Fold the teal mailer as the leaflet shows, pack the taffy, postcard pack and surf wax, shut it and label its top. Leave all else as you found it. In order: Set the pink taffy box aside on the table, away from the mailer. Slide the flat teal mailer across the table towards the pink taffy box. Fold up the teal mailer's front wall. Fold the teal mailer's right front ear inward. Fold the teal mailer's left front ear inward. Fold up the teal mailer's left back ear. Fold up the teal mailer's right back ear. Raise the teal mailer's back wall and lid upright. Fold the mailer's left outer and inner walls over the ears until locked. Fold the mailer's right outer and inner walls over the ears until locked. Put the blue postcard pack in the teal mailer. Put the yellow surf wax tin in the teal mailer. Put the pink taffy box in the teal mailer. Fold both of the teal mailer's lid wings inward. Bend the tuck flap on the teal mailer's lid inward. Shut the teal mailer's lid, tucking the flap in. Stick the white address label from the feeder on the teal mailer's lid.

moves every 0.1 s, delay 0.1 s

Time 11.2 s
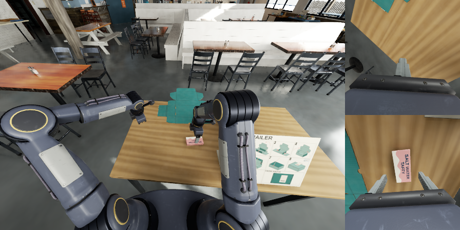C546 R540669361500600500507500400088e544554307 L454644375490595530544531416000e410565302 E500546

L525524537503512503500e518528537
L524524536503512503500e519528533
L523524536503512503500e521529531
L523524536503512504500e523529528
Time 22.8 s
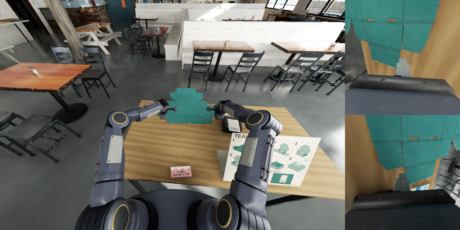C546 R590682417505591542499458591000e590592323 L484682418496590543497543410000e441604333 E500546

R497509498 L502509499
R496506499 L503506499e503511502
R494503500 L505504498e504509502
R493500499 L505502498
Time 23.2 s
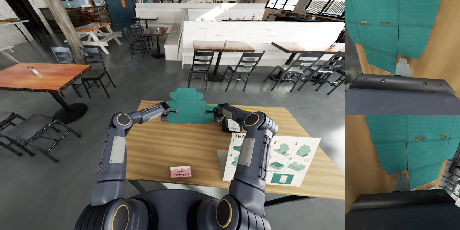C546 R589686417505590542499458591000e590593324 L485686418496590543497543410000e442607334 E500546

R493501497 L504501497
R494501496 L501502496
R492501493 L498502493
R490501490 L497502489
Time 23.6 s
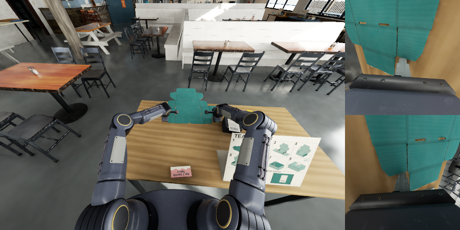C546 R587686416506590543499457590000e589591324 L485686417495590543497543410000e441606334 E500546

R488502487 L495502486
R485502484 L492502483
R482502479 L489502479
R480502475 L486502475
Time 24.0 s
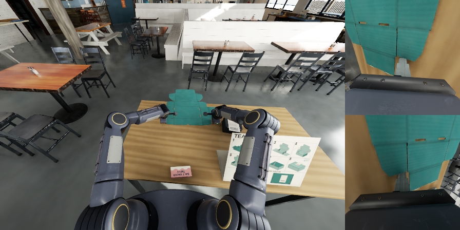C546 R584686411506590543499457590000e587585322 L482686411495590544497544410000e435601332 E500546

R478502473 L485502473
R478502473 L485502472e478491492
R478502473 L485502472
R478502473 L485502473
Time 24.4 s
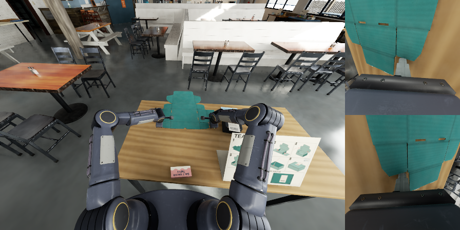C546 R576686400506590543499457590000e581576320 L474686400495590544497544410000e425595328 E500546

R479502473 L485502473
R478502473 L485502472
R478502473 L485502472
R478502472 L485502472
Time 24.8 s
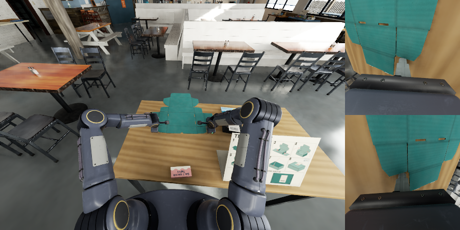C546 R569686389506590543499457590000e570568318 L467686390495590544497544410000e418589323 E500546

R478502473 L485502472e482493488
R478502473 L485502472
R478502473 L485502473
R478502472 L485502472
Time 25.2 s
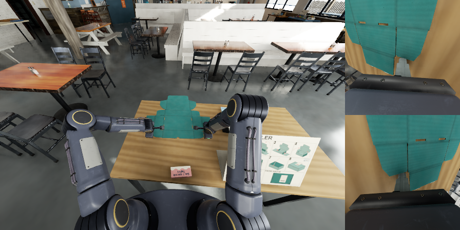C546 R562686378506590543499457590000e553562316 L460686379495590544497544410000e411584317 E500546

R479502473 L486502472
R479502473 L485502472
R479502474 L486502472
R480502474 L486502473
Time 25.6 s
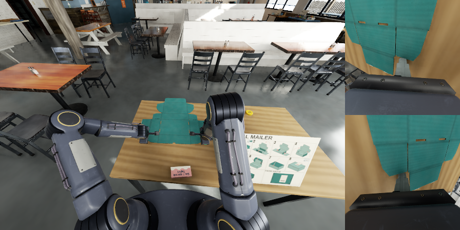C546 R553686365506590543499457590000e535561312 L451686366495590544497544410000e405580310 E500546

R480502473 L486502473e485496485
R479502473 L485502472
R479502474 L485502473
R480502475 L486502473
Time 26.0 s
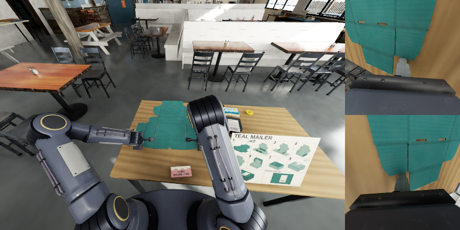C546 R547686355506590543499457590000e521561306 L445686356495590544497544410000e399577303 E500546

R483502479 L489502477
R488501485 L493502484
R496499491 L494500490
R504495496 L494496495
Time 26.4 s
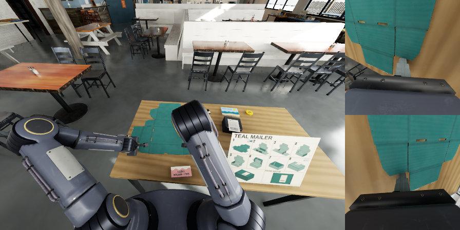C546 R542686348506590543499457590000e515561302 L440686349495590544497543410000e396575298 E500546

R506487498 L495487498
R499480497499500501500 L501479501499500500540
R481483490492500501500 L513481512496500499540
R464489483485500502500 L525487525492500498540e518497517
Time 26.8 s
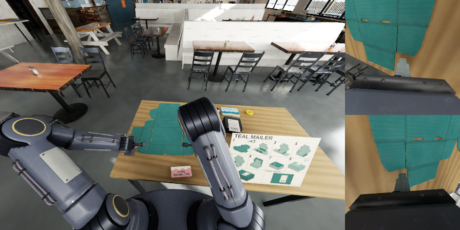C546 R541680346505591541499459591000e525552298 L439680349496591542497542409000e400568295 E500546

R455490482482501502500 L532490533490500497540
R454491481482501501500 L533491531490500497540
R453493480482500502500 L532491530491500496540
R455495479482500503500 L530492527491501496540
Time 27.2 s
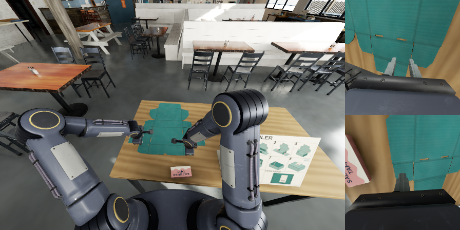C546 R522676338503599516500484599000e543549301 L452676363500596529498529404050e406572306 E500546

R471497486488500502500 L520495517494501498540
R490499494 L508498505498500499539
R499500497499500501500
hold
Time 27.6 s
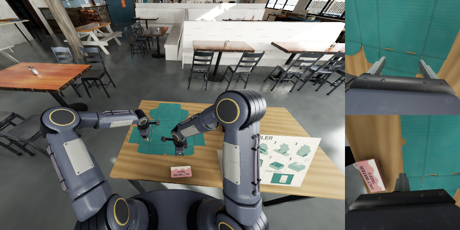C546 R512675333502600502500498600000e545551304 L459674369503598521499521402107e409576310 E500546

L500499499
hold
R501500500
R502501500
